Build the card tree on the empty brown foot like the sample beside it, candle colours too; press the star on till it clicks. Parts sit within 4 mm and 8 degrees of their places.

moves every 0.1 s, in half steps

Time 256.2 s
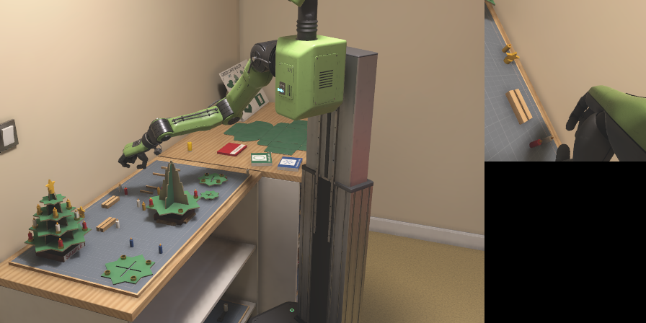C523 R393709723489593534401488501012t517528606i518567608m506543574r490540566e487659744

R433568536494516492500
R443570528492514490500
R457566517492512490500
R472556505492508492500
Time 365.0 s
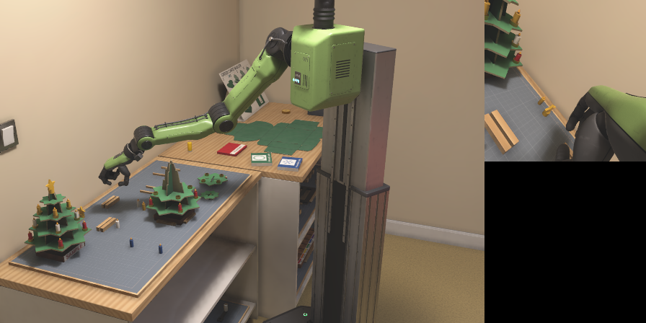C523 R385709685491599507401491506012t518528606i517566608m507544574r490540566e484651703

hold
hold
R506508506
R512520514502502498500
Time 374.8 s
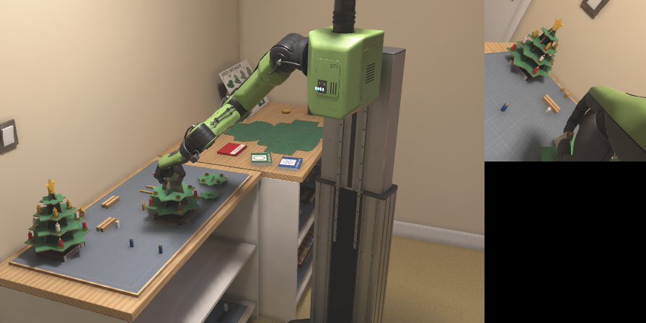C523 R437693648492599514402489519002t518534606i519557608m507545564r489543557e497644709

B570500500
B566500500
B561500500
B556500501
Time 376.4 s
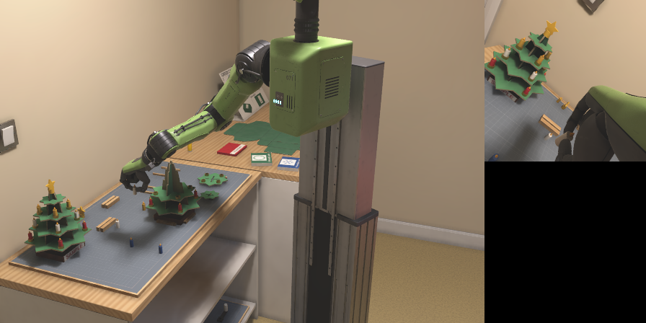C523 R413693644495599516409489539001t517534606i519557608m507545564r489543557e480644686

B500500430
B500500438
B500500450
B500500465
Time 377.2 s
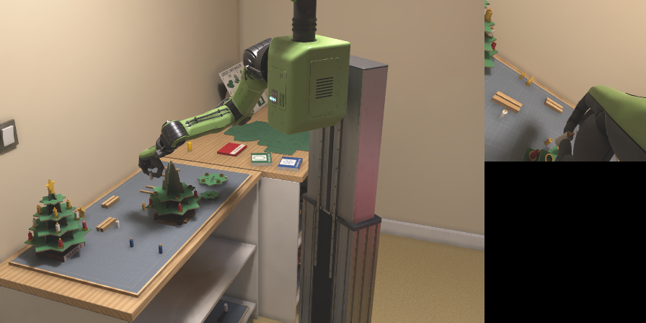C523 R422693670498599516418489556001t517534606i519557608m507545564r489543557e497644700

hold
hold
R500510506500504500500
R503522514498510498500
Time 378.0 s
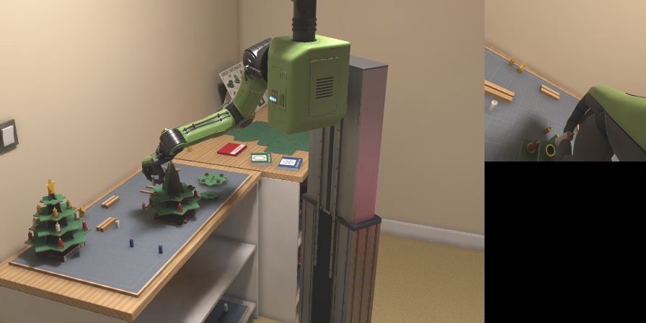C523 R423702676502599514426492566001t517534606i519557608m507545564r489543557e499646698

R504512510500506500500
hold
R500500500500500500500
hold
R498502500
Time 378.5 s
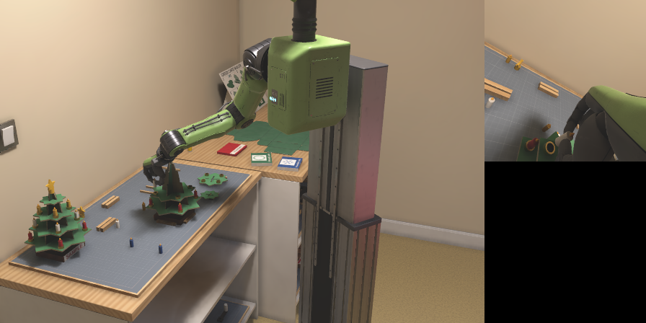C523 R423703676502599513427493568001t517534606i519557608m507545564r489543557e499646698

R498512502500496498500
R500524504500492496500
R500526502498492496500
R500522502498494498500
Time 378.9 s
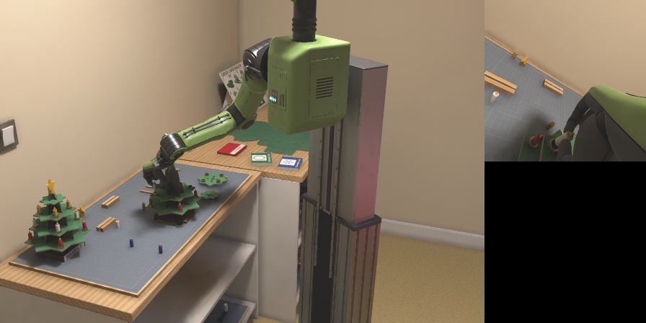C523 R423708677504599513424495564001t517534606i519557608m507545564r489543557e500647698

R500520500498496500500
R500520500498496498500
R500514498
R500504498500498500500
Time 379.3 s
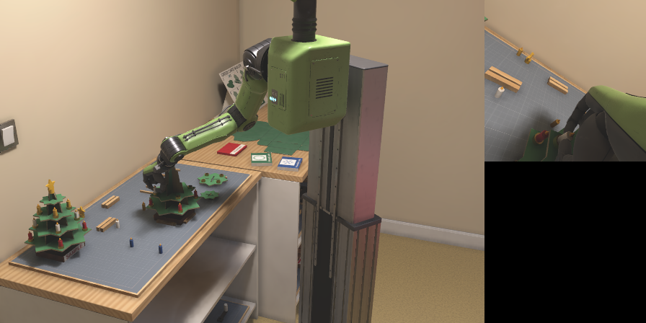C523 R423711677505599512422496563001t517534606i519557608m507545564r489543557e501648697

hold
hold
hold
Rt501501500i501496498
R500500500t500501500i500499500
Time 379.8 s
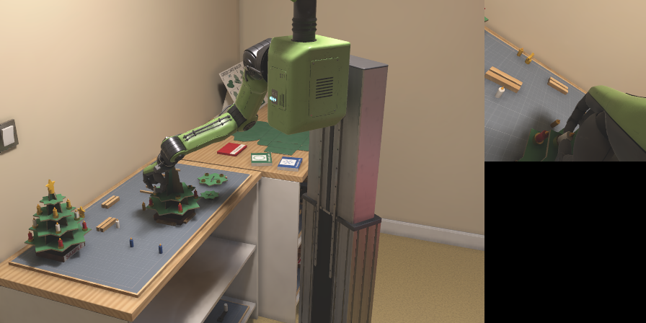C523 R423711677504599512422496562002t518534606i519557608m507545564r489543557e501648697

Rt500499500i500501500
Rt500498500i500502500
Rt500496501i500503499
Rt500495501i499505499
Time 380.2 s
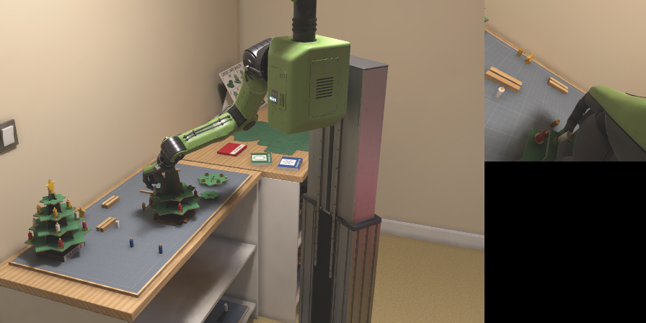C523 R423711677504599512422496562006t517531607i519559607m507545564r489543557e501648697

Rt500494501i499507500m500499505r500498504
Rt500497499m500500506r500499505
Rt500499499m499500506r500499505
Rm499500505r501499505
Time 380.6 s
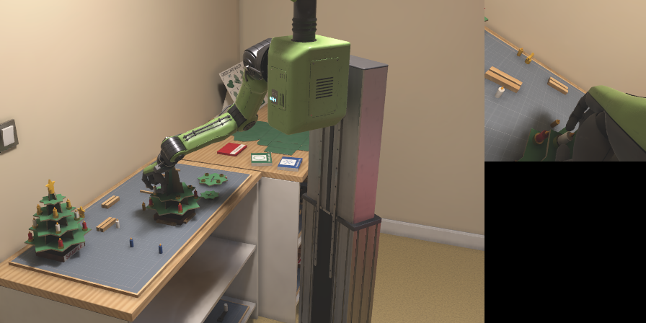C523 R423711677504599512422496562013t517527606i518566608m506545570r489541562e501648697

R500496500t500501500m500499504r501499504
R500486500502500502500m500500502
R498478496502498502500i500501500m500500502
R489478483504488500500
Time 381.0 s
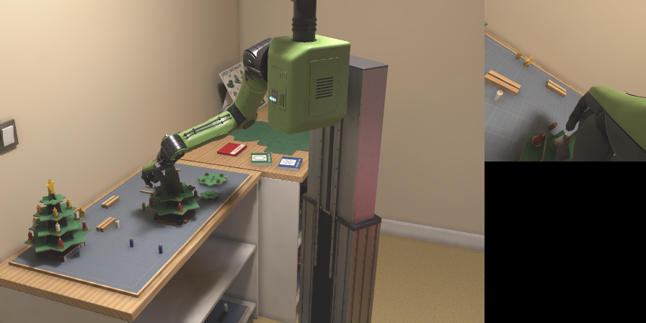C523 R423708677503599513421495561012t517528606i518566608m506544574r490540565e501647698

R479484471504478496500
R470492459504468494500
R466500454504464492500
R462504454506462494500t500499500
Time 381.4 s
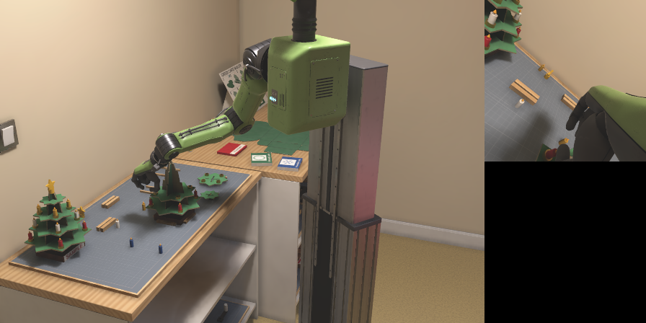C523 R416707668505598517409497542013t517528606i518567608m506544574r490540565e498650694

R460506456506460494500
R456510462508460496500
R453518470508462498500
R449526480510462498500
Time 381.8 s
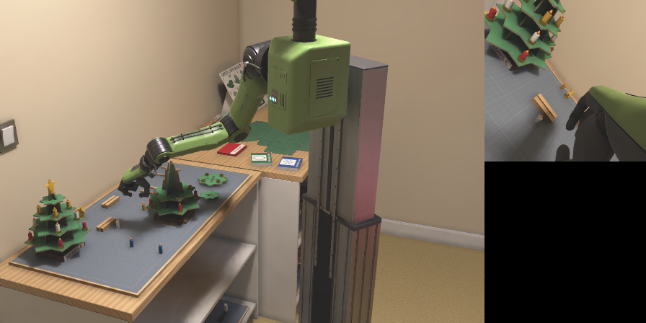C523 R407710662502597524401498515013t517527606i518567608m506544574r490540565e494654686

R447534487512462499500
R448544495514462499500
R450550502514464501500
R454552506514464501500
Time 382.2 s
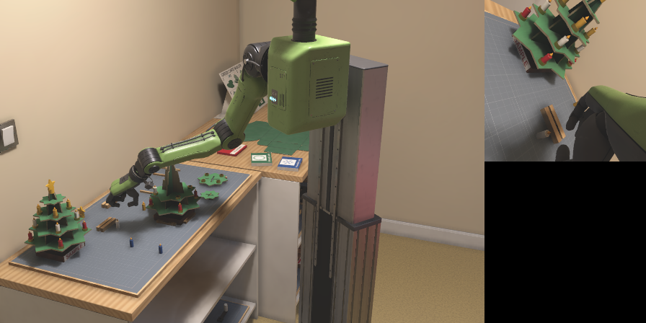C523 R396719661495594533401499488013t517527606i518567608m506544574r490540565e490657678

R458550508516466501500
R468544508514472501500
R476532505510478504500
R486520503506486504500
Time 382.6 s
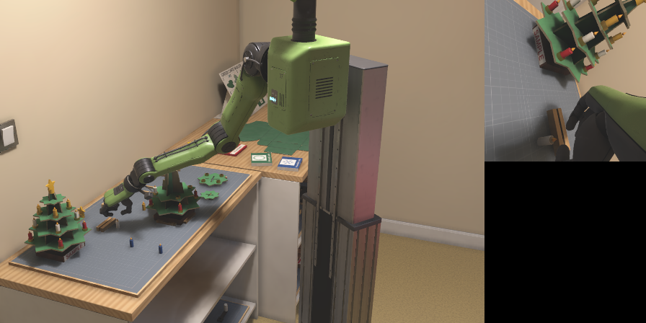C523 R389727663487591540405500470013t517527606i518567608m506544574r490540565e485658672

R492512500504492502500
R496506500502496500500
hold
hold
hold
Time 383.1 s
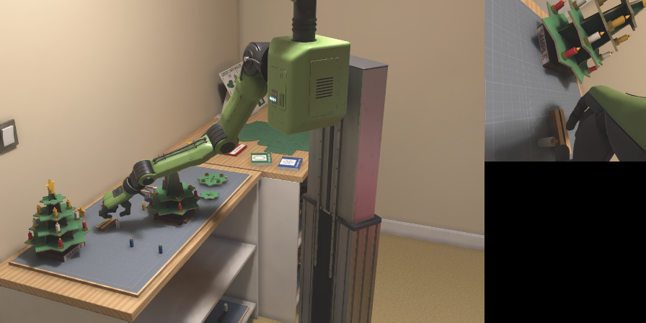C523 R389728663486590540405500468013t517527606i518567608m506544574r490540565e484659670

hold
hold
R502498502
hold
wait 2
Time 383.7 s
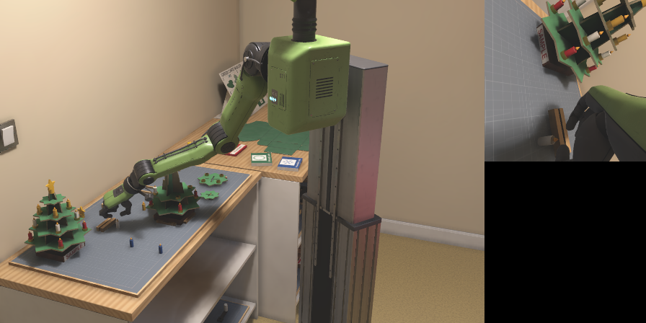C523 R389728663486590541405500468013t517527606i518567608m506544574r490540565e484658671

R500508500
R500518500500498500500
R500528500
R500530500500498500500
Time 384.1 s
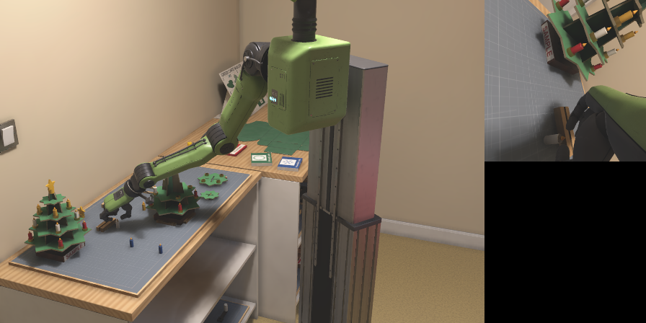C523 R389732663486591540406500467013t517527606i518567608m506544574r490540565e484659669

R500526498500498500500
R500518498500498500500
R500510498
hold
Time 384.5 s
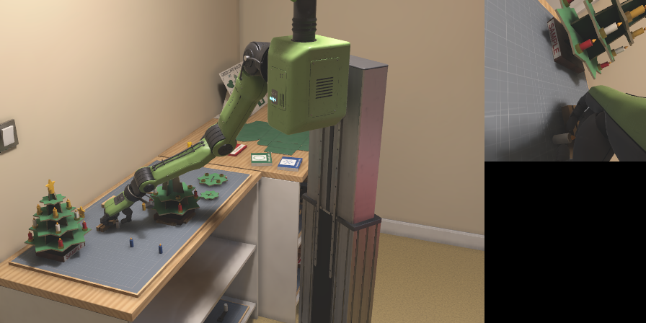C523 R389736663486591540406500465013t517527606i518567608m506544574r490540565e482659667

R500500500
Rt500504500i500496500
Rt500505500i500495500
Ri500495500
Rt500503500i501495500
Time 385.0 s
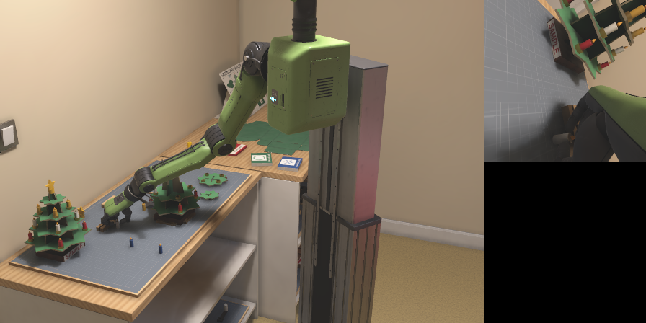C523 R389736663486591540406500465007t517531607i518563608m506544574r490540565e482659667

Ri501495500
Rt500501500i501495500
Rt500502500i500495500
Rt500503500i500495500
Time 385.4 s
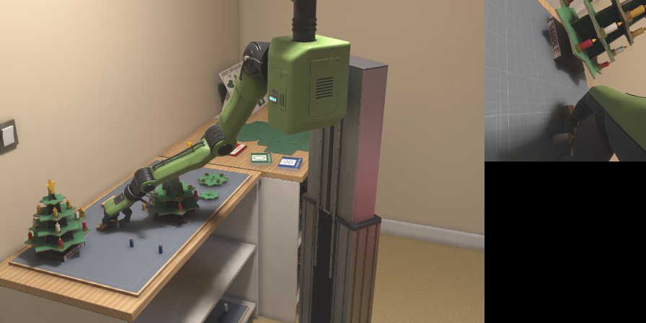C523 R389736663486591540406500465003t517533607i519558608m506544574r490540565e482659667

Rt500500499i500499499
Rt501502498i501497497m500500498r500500498
Rt501503498m500500497r500500497
Rt501504498i501496498
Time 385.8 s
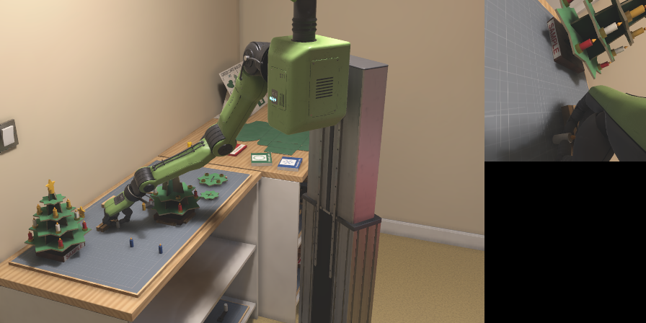C523 R389736663486591540406500465002t518533606i519557607m506544573r490540564e482659667

Rt500503499m500500497r500500497
Rm500500497r500500497
Rm500500497
R500498500m500500497r500500497
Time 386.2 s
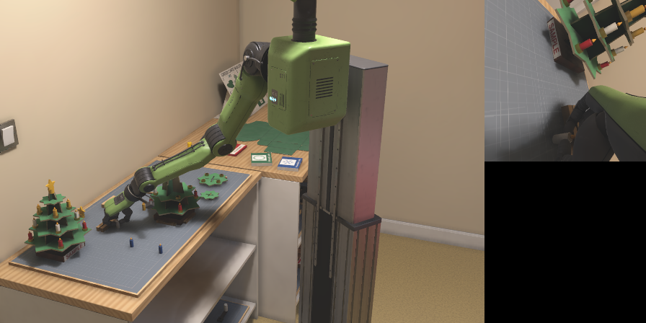C523 R389736663486591540406500465001t518534606i519557608m506544569r490540560e482659667

R500490500
R502476500m500500497r500501498
R514458499502502502500
R532442498
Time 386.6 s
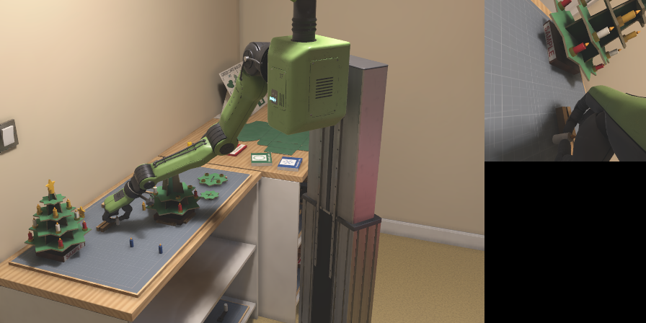C523 R390731663485590540406500466001t518534606i519557608m506544566r490541558e485659670

R554432495m500501499r499501499
R572428491500498502500
R584434488502492502500
R591442486502486502500
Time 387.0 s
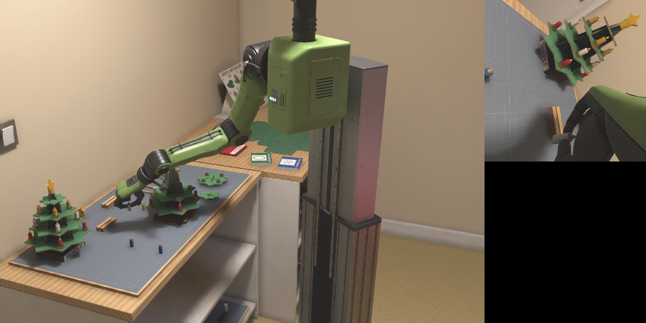C523 R403717662483590541407499464002t518534606i519557608m506545565r489542557e497656685

R595452481502478502500
R599460479500474500500
R597466475498474498500
R591468472498476496500
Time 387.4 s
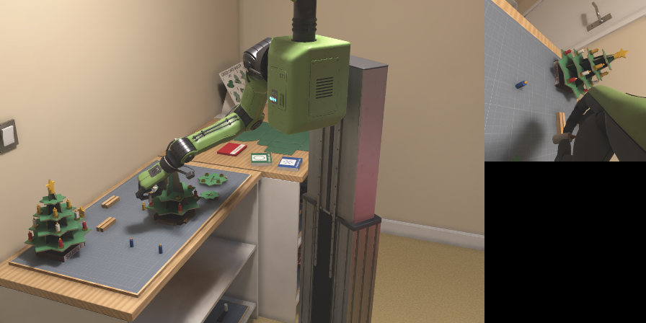C523 R420708658477589538413498451002t518534606i519557608m506545565r489542557e508647700

R575474472498480496500
R559482479498486496500
R541490486496490496500
R528494493
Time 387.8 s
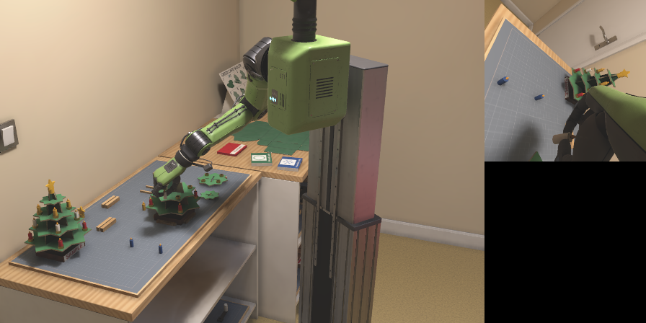C523 R434703653474591533420499440002t518534606i519557608m506545565r489542557e512640706

R514496495
hold
R502500500500498500500
hold
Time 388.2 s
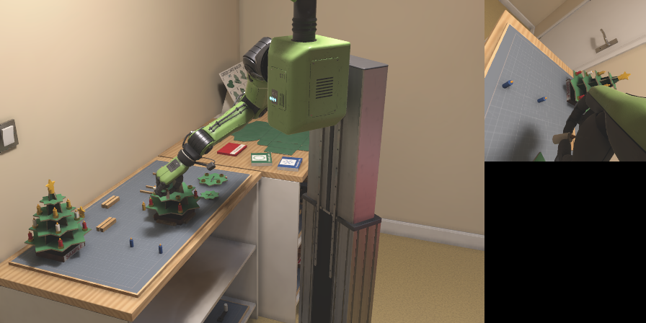C523 R436702652475591532421499439002t518534606i519557608m506545565r489542557e513639707

hold
B500500499
B500500489
B500500471
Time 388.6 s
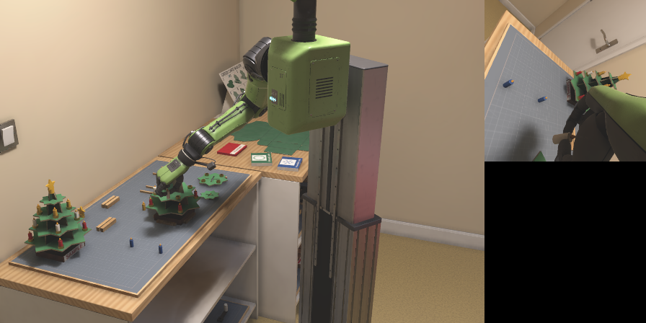C523 R436702653475591532421499439002t518534606i519557608m506545565r489542557e513639708

B500500455
R500500502500502500500 B500500452
B500500462
R500500500500500500500 B500500480
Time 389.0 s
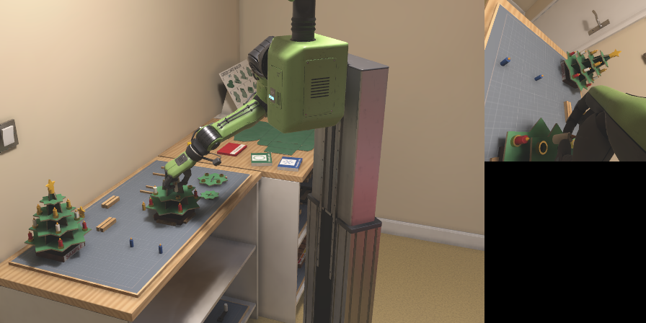C523 R442703668479591535413500450002t518534606i519557608m506545565r489542557e525639712

hold
R497500496
hold
hold
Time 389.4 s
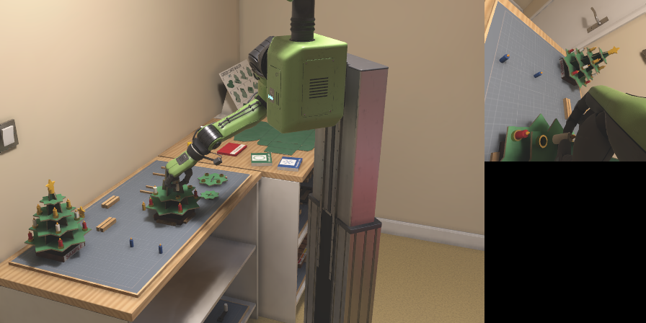C523 R442703668479591535413500450002t518534606i519557608m506545565r489542557e526639712

hold
hold
hold
hold
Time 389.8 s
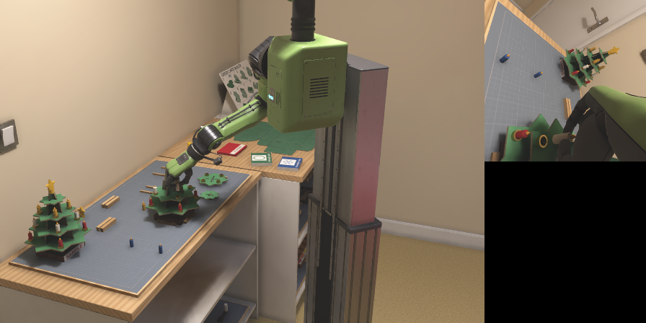C523 R442703668479591535413499450002t518534606i519557608m506545565r489542557e526639712

R500500500
R500502500
R500514500498504498500
R500524500498506498500
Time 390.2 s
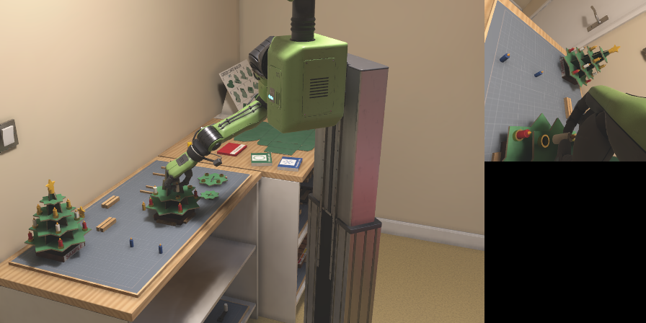C523 R443704668480592535412499452002t518534606i519557608m506545565r489542557e527640711

R500524500
R500520500
R500520500500500500500
R500520500500498500500
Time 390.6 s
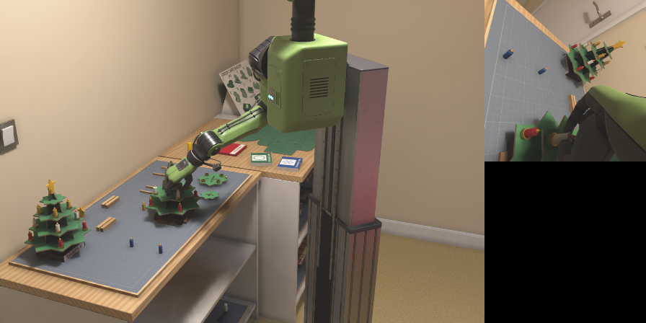C523 R443709669481592535412500453002t518534606i519557608m506545565r489542557e529644708

R500514500
hold
hold
hold
